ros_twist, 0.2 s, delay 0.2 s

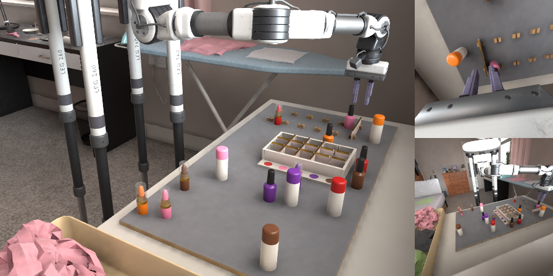R 661 463 127, 0 1 -100, -95 -32 0, 24. Base. Camera 1224 -638 540, -69 59 -43, 65 76 0

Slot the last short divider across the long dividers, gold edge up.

twist: {linear: {x: 0.000, y: 0.000, z: 0.000}, angular: {x: 0.00, y: 0.00, z: 0.00}}
gripper: {position: 0.024}
cmd_vel: {linear: {x: 0.000, y: 0.000}, angular: {z: 0.00}}
